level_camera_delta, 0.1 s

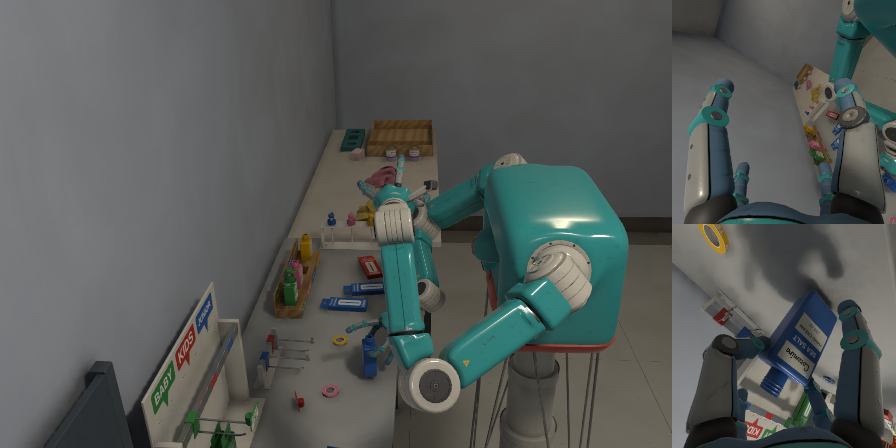R 35 1036 1409, -74 67 -6, 8 0 -100, 44, tips 0 -28 121, 76 0 122, 0 30 122, -76 0 121. L 98 536 1282, 8 7 99, 97 22 -9, 126, tips 0 73 123, 73 0 123, 0 -73 123, -73 0 123. Base. Camera 1956, -2 43 90, 100 5 0

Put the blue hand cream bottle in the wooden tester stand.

R502454511499502500485t500538473i500500500m500448454r499500500 L500500500 B500500500
